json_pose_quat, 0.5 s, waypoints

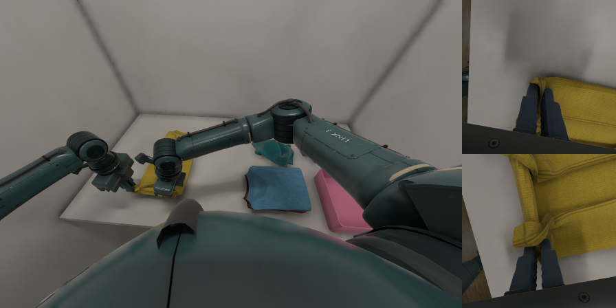R 392 123 838, 9 25 -96, 94 -33 0, 8. L 440 258 837, 1 0 -100, 95 -32 1, 6. Base. Head -14 50. Camera 104 -19 1323, 62 -16 -77, -24 -97 0
{"right": {"position": [0.392, 0.123, 0.838], "rotation": [0.075, -0.808, -0.574, -0.110], "gripper": 0.008}, "left": {"position": [0.440, 0.258, 0.837], "rotation": [0.002, 0.813, 0.583, 0.002], "gripper": 0.006}, "base": [0.000, 0.000, 0.000], "head": [-0.245, 0.873]}

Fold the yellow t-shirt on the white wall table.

{"right": {"position": [0.431, 0.110, 0.880], "rotation": [0.059, -0.807, -0.573, -0.133]}, "left": {"position": [0.479, 0.245, 0.881], "rotation": [0.021, 0.812, 0.583, 0.027], "gripper": 0.007}}
